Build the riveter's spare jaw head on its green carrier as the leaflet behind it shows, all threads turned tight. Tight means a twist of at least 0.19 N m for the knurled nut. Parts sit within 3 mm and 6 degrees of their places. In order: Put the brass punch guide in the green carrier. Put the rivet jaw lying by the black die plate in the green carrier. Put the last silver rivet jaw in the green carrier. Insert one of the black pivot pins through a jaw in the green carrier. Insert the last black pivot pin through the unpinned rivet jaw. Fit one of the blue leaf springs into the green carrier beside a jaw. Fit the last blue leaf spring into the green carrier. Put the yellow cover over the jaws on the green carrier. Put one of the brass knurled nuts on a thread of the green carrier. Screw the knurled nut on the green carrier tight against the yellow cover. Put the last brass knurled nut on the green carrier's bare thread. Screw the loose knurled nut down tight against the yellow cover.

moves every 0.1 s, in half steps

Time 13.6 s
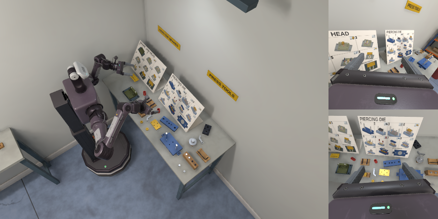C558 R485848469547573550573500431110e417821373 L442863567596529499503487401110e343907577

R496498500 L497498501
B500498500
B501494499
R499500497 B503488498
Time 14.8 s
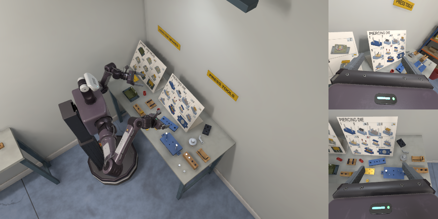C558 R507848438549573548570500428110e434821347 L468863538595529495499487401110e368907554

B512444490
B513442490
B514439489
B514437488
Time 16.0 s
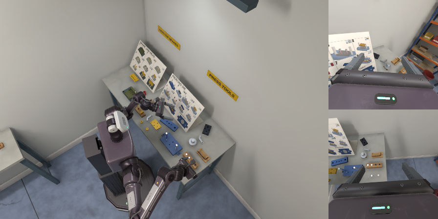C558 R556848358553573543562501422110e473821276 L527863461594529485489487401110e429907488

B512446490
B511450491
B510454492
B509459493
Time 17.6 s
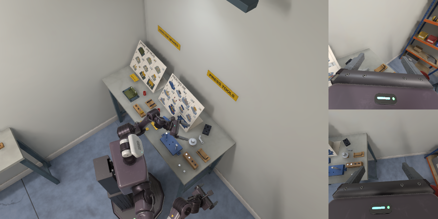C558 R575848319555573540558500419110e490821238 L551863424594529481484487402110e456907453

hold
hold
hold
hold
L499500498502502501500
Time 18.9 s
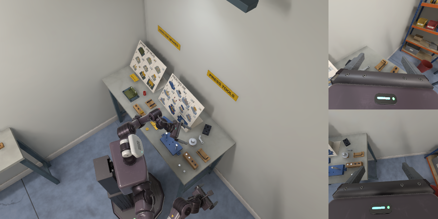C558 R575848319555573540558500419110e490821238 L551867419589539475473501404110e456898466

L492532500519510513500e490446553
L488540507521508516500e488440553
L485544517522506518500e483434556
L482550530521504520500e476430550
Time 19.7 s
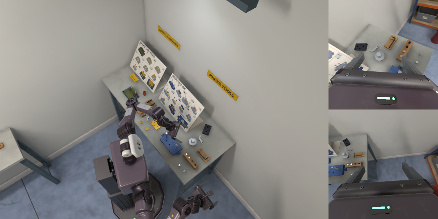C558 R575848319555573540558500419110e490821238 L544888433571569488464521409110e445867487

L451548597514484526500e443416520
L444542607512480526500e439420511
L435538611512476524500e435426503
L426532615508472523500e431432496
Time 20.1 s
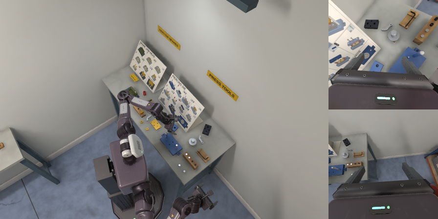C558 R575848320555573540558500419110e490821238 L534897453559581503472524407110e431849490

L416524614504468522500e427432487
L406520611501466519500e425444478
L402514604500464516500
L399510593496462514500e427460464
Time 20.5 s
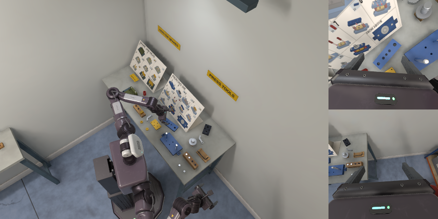C558 R575848320555573540558500419110e490821238 L513902480541589519495523403110e413835484

L393512581495462511500e428468458
L396508572494462507500e432472453
L397508559490462506500e436478452
L399508545489464503500e441490451
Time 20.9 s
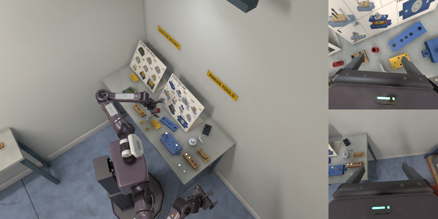C558 R574848320555573540558500419110e490821238 L493905495530592524519519404110e398829474

L406508535489466501500e443492450
L412510526490468499500e455498453
L421512518490472497500e457500451
L431510510490474497500e464502457
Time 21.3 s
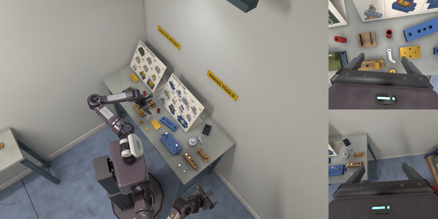C558 R574848320555573540558500419110e490821238 L471907503525594522545509411110e386828462

L441510505490476497500e471504463
L452510502491480495500e476504467
L461508500493486496500e481504472
L469506498495488497500e485504477
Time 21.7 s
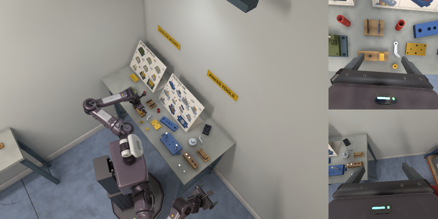C558 R575848320555573540558500419110e490821238 L460909504524595519558502418110e380829455

L478504498e488502482
L488502499498496499500
hold
hold
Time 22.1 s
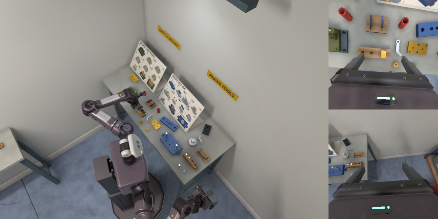C558 R574848320555573540558500419110e490821238 L457910503524595519561500421110e379829453

hold
L499498498
L499500498500500500460
L499506498500500500460
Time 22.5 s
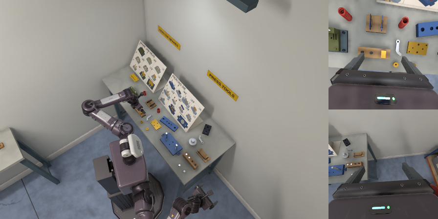C558 R575848320555573540558500419110e490821238 L458911503524595518561500421109e379829453

L498512499500500500460
L500518500500500500460
L501520498502500501460
L501520498502500501460
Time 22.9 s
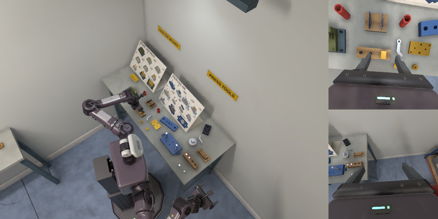C558 R575848320555573540558500419110e490821238 L458915503524595519561501421070e380829454

L501520498501500498500
L499522498
L500520500
L500520500
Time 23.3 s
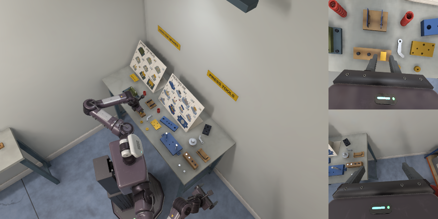C558 R575848320555573540558500419110e490821238 L458920503524595519561500421034e380830455

L501522498e502510507
L499522498
L498520499
L498520499
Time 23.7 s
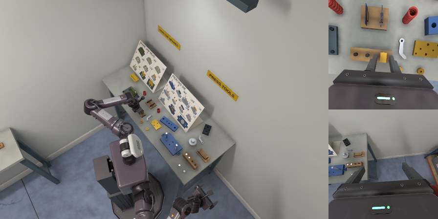C558 R575848320555573540558500419110e490821238 L458925503524595519561500421034e381831456

L499520498
L499514498
L498508499
L498504499
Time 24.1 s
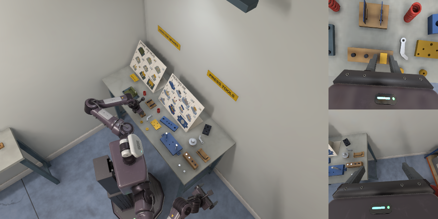C558 R575848320555573540558500419110e490821238 L458928503524595519561500421034e382832458

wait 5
L499498498
hold
hold
L496498499500500500466
hold
hold
hold
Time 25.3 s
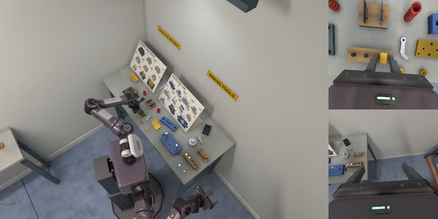C558 R575848320555573540558500419110e490821238 L458928503524595519561500421034e382832457

hold
hold
hold
hold
L499488498
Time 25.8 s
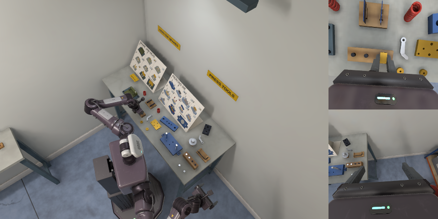C558 R575848320555573540558500419110e490821238 L458927503524595519561500421018e382832457

L499474498
L498452501e493496488
L494436507e493496486
L486440523e495492488
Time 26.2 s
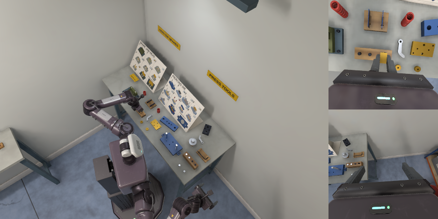C558 R575848320555573540558500419110e490821238 L458918504524595519561500421018e380830455

L476454543e502494499
L467474568e504498507
L458492586
L452500595
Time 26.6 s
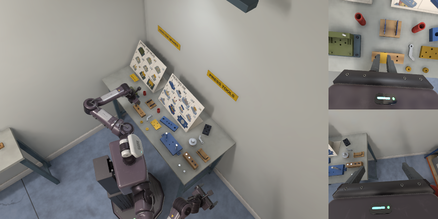C558 R575848320555573540558500419110e490821238 L450912520524595518561500421018e381829456

L450500594
L450498592e526498534
L450496592e528504536
L453498591e534508542
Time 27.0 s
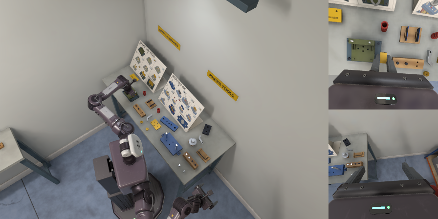C558 R575848320555573540558500419110e490821238 L439912541525595518561499421018e387829464

L454500587
L459508576
L467520560
L480534536
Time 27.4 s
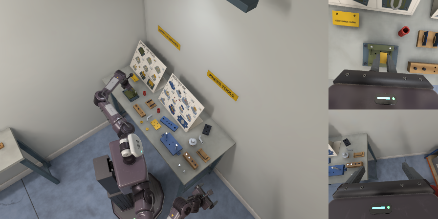C558 R575848320555573540558500419110e490821238 L432916557524595518561500421018e396830473

L490542516
L495534503
L499520498
L499508496
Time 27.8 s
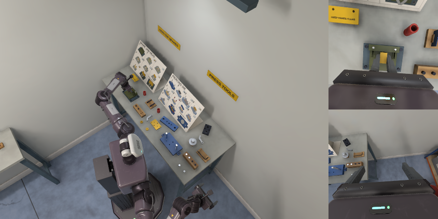C558 R574848320555573540558500419110e490821238 L431923558524595519561500421018e398833475

hold
L499498498
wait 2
L497502497
L497506495
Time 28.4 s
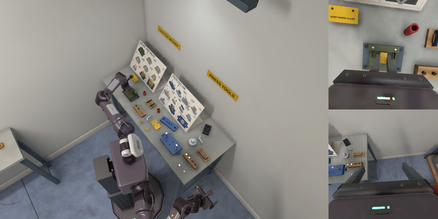C558 R574848320555573540558500419110e490821238 L431924558524595519561500421018e398833475

L499508496
L499508498
L499508498
L499506498
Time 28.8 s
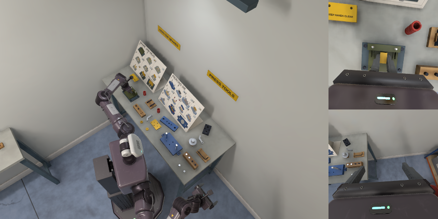C558 R574848320555573540558500419110e490821238 L431926558524595519561500421018e398833475

L501506498
L499508498
L499506498
L499502498
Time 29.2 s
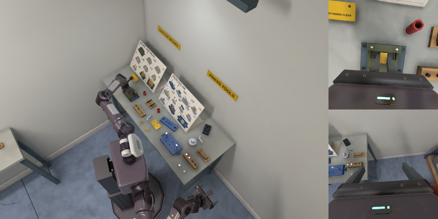C558 R574848320555573540558500419110e490821238 L431928558524595519561500421018e398834476

L499500498
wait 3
L499500498500500500510
L499500498500500500509
hold
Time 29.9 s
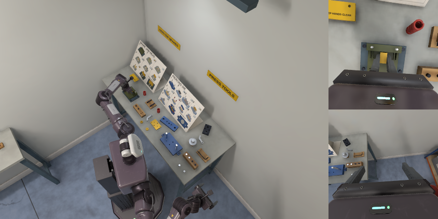C558 R574848320555573540558500419110e490821238 L431928558524595519561500421018e398834476

hold
hold
hold
hold
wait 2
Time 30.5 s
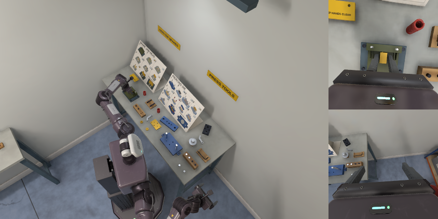C558 R574848320555573540558500419110e490821238 L431928558524595519561500421027e398834476

L499484498500500500503
L499470498
L504452493500502500500e490492491
L512442487500506500500
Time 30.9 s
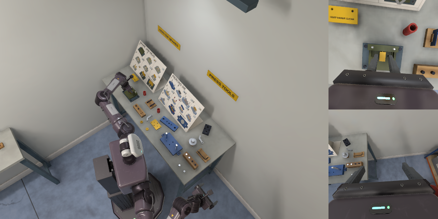C558 R574848320555573540558500419110e490821238 L432921557525595518560500420030e397833475

L532450471500510500500
L554468454500514500500
L569484442500520500500
L578494434499524502500
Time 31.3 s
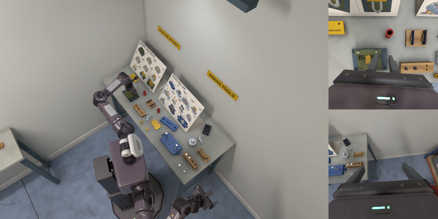C558 R574848320555573540558500419110e490821238 L444915547526595515550500413030e394830472

L583498431498524501500e498504499
L583498429498526501500e505508505
L583498429499528502500e508506508
L581500429499528502500e511506511
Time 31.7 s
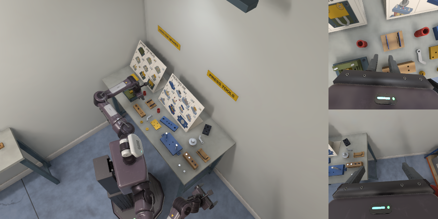C558 R574848320555573540558500419110e490821238 L463915532527596509531501405030e395831472

L581498431498528501500
L583498431498528501500
L583500431499530502500
L581500431499530502500
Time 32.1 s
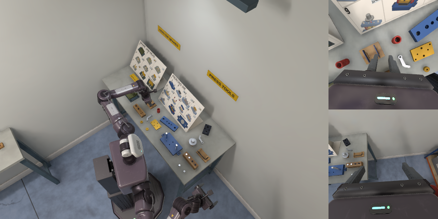C558 R575848320555573540558500419110e490821238 L481915517526596503510500400030e400832477

L581498431499532502500
L581498431499532502500
L581498431499532502500
L581498431499532502500
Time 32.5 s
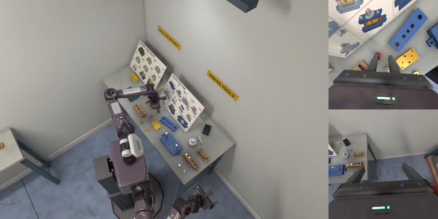C558 R575848320555573540558500419110e490821238 L497915504525597497488500401030e411837483

L580498432501532502500
L581498431501532502500
L581498431502532501500
L580498432500532500500
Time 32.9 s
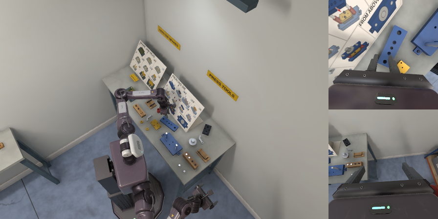C558 R575848320555573540558500419110e490821238 L518915487521597491461500408030e427845489

L580498432499530502500e598528512
L581500431501530502500e604514505
L581498431501530502500e604498499
L578498432501530502500e602486492
